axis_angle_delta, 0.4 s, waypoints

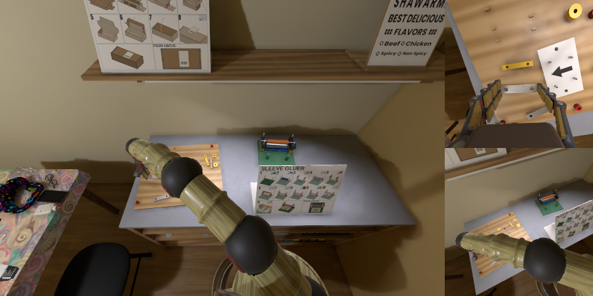R 412 696 70, 1 1 -100, 8 -100 -1, 83. Base. Camera 50 219 931, 60 13 -79, 22 -98 1

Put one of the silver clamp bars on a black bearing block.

position: 2.4 -4.4 3.9; rotation: 0.00 -0.01 -1.00 5.0; gripper: 7.4
base: 0.0 0.0 0.0
